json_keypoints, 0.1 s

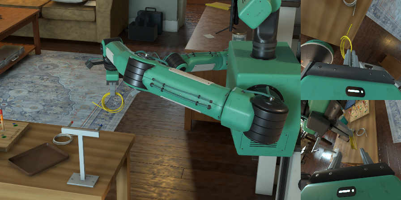R 496 -317 974, 80 32 -51, 11 -91 -40, 60. L 579 -311 979, 5 -22 -97, 11 -97 23, 3. Camera 313 1512 1781, 6 -91 -41, -100 -7 1
{"right": {"points": [400.3, -355.6, 1034.9, 492.1, -280.8, 990.1, 500.7, -353.6, 957.9]}, "left": {"points": [573.1, -284.0, 1095.7, 580.1, -322.1, 981.5, 577.5, -299.6, 976.2]}}

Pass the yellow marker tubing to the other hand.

{"right": {"points": [411.4, -349.6, 1039.0, 500.4, -280.2, 981.7, 509.5, -356.6, 959.4]}, "left": {"points": [573.5, -283.7, 1095.3, 580.3, -320.3, 980.8, 578.1, -300.9, 976.2]}}
